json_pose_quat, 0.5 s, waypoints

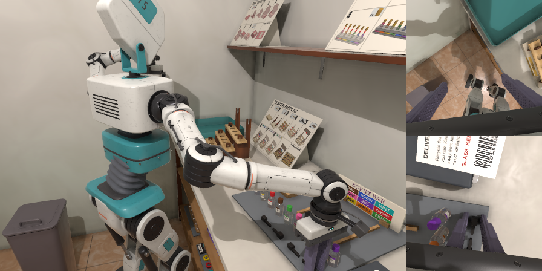R 69 -732 824, 0 0 -100, -90 44 0, 28. L 351 265 1116, 0 0 -100, 50 -86 0, 128. Base. Camera -506 -838 1407, 71 61 -36, 65 -76 -1
{"right": {"position": [0.069, -0.732, 0.824], "rotation": [0.001, 0.528, -0.849, 0.002], "gripper": 0.028}, "left": {"position": [0.351, 0.265, 1.116], "rotation": [0.000, -0.966, -0.260, -0.001], "gripper": 0.128}, "base": [0.000, 0.000, 0.000]}

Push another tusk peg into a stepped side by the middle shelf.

{"right": {"position": [0.069, -0.731, 0.824], "rotation": [0.000, 0.528, -0.849, 0.003], "gripper": 0.005}, "left": {"position": [0.351, 0.266, 1.116]}}
